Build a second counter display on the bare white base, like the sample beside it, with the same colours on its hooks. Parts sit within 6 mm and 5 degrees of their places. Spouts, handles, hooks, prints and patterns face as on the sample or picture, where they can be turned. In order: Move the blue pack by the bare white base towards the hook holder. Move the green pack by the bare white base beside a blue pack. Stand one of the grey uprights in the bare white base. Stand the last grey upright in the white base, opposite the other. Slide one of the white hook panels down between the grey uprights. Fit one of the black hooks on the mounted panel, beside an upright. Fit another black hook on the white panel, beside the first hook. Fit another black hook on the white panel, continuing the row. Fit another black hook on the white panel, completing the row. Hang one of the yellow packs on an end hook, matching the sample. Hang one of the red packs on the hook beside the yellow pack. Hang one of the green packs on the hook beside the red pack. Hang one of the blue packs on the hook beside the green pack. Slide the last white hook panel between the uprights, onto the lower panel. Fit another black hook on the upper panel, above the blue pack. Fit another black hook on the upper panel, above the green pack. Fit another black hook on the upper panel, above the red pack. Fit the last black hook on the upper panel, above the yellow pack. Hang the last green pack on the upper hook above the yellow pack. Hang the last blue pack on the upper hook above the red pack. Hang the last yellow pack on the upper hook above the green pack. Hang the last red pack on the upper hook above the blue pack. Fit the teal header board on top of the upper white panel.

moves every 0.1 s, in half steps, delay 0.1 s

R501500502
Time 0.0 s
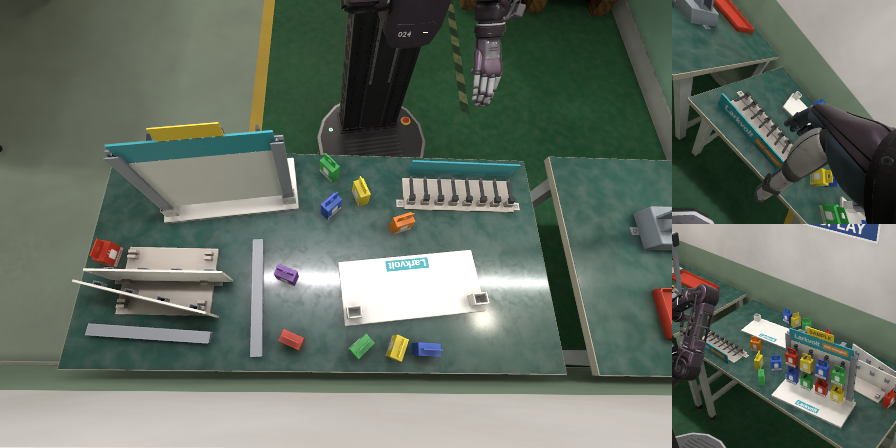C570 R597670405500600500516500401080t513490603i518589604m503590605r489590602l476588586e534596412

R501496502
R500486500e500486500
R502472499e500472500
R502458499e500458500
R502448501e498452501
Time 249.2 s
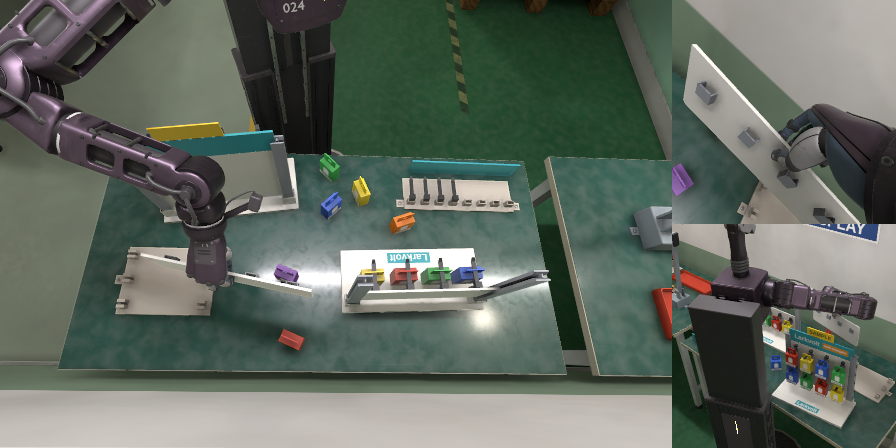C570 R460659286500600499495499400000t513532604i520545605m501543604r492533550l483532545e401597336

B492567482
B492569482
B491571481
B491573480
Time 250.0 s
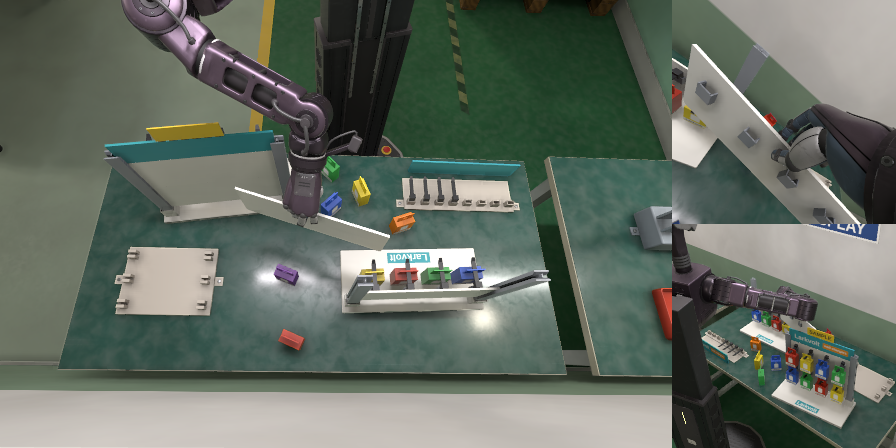C570 R498659315500600499484499401000t513532604i520545605m501542604r492533550l483532545e445597372

B492559485
B493554486
B494546487
B495539489
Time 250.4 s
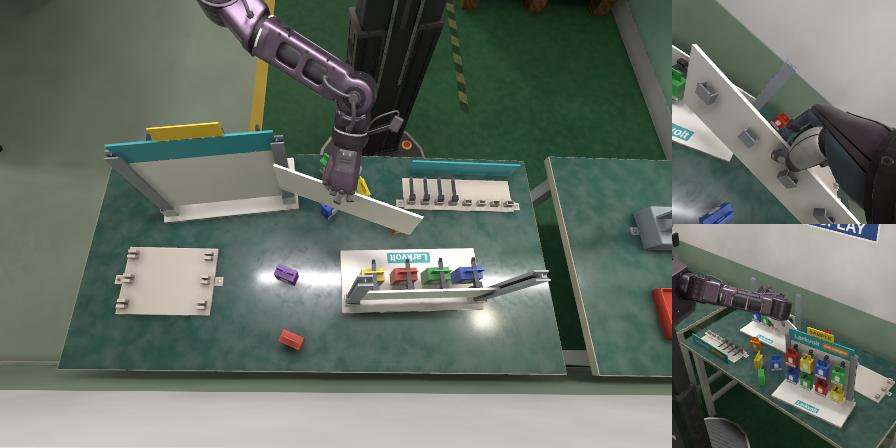C570 R515659326500600499480499402000t513532604i520545605m501543604r492533550l483532545e463597385

B496530492
B498522495
B499512497
hold
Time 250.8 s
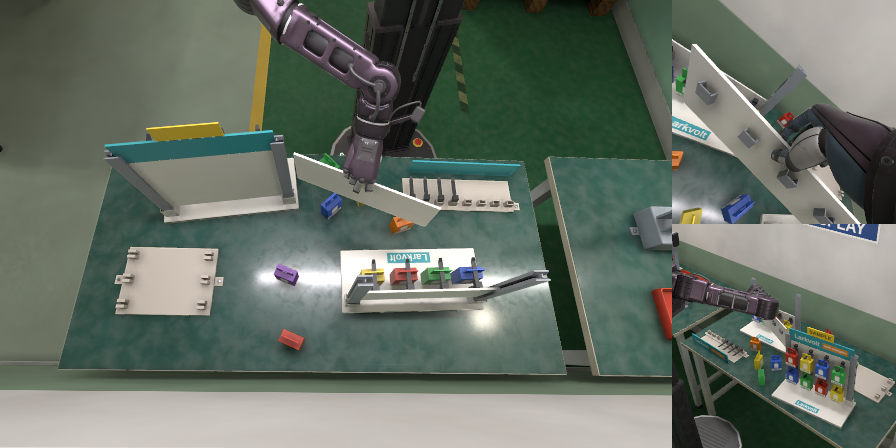C570 R522659330500600499478499402000t513532604i520545605m501543604r492533550l483532545e472597390

hold
R510484483500496500500 B500500500
R526466466500492500500
R543450452498488501500
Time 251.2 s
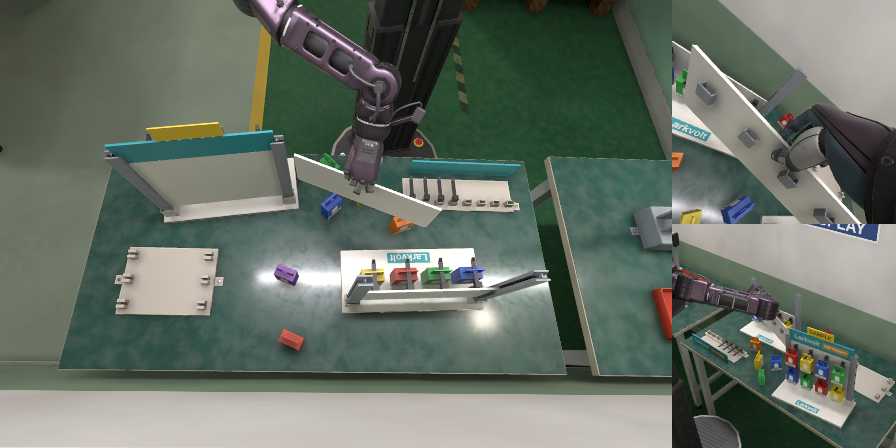C570 R523656327500600499480499402000t513532604i520545605m501542604r492533550l483532545e473597388

R546446447498486501500
R543444443498484501500
R541444444498484501500
R541444444498486501500
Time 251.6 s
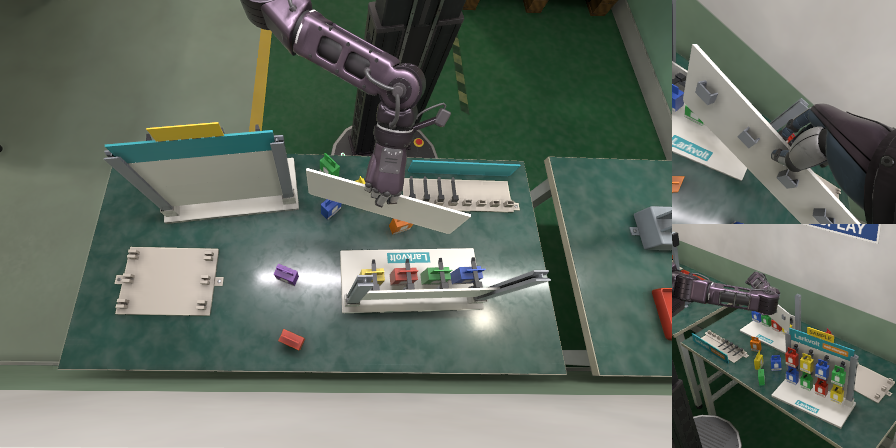C570 R531646315500600498490498400000t513532604i520545605m501542604r492533550l483532545e479596380

R543444443498486501500
R545446443498486501500
R547448442498484501500
R547452442498486501500e547480457
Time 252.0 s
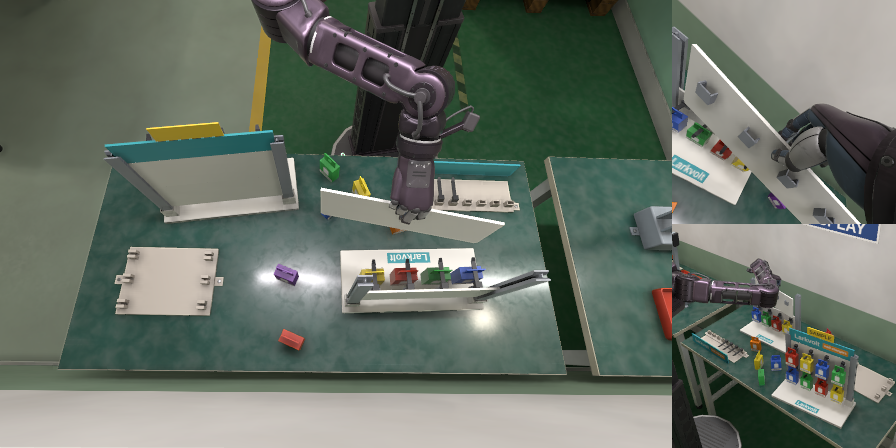C570 R540636304500600497500497400000t513532604i520545605m501542604r492533550l483532545e487594372

R547452442498486501500
R550454439496486501500
R553460441496484501500
R554466438498484501500
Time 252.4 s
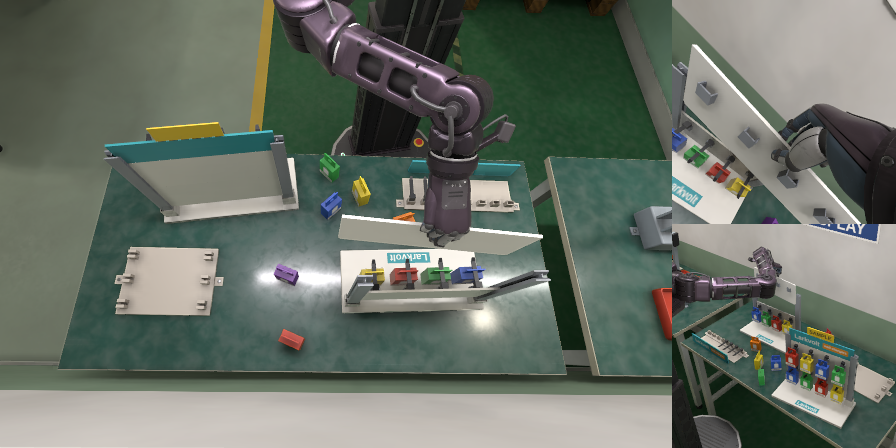C570 R549627291499600496510496401000t513532604i520545605m501542604r492533550l483532545e498591363

R555474440498486501500
R549484450498490501500
R540492465498492501500
R522496482
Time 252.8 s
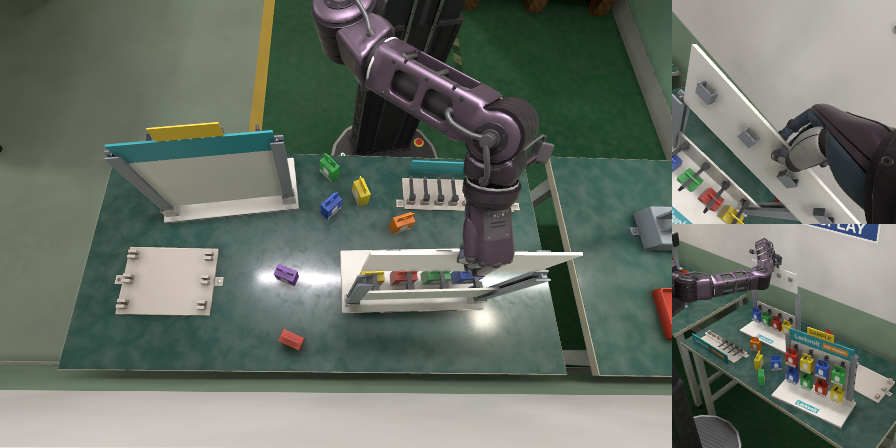C570 R558624281500600496518496402000t513532604i520545605m501542604r492533550l483532545e510589357

R509498496498498501500
hold
hold
hold
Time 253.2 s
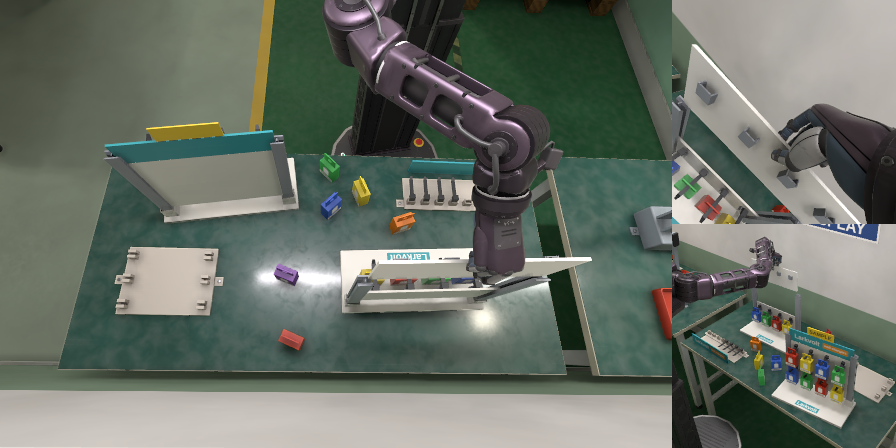C570 R559624280499600495519495402000t513532604i520545605m501542604r492533550l483532545e512589357

hold
hold
R502498506
hold
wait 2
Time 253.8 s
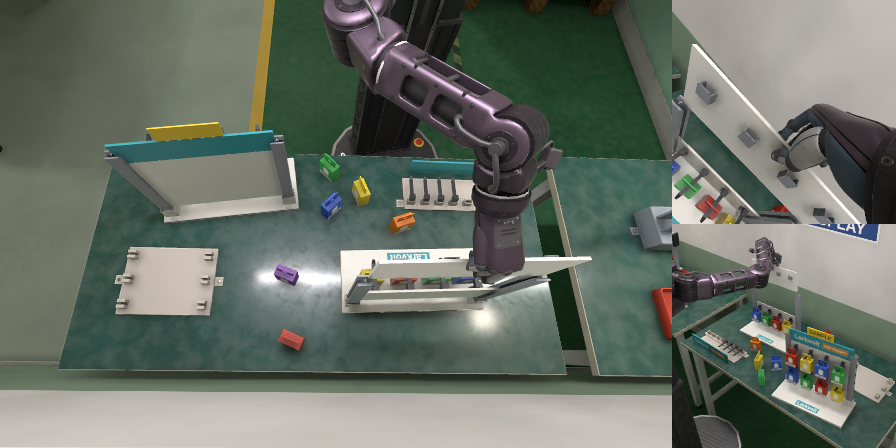C570 R559624280499600495519495402000t513532604i520545605m501542604r492533550l483532545e511589357

hold
R502502501
R504506501501498498500
R504510501
R504510501
R502508501
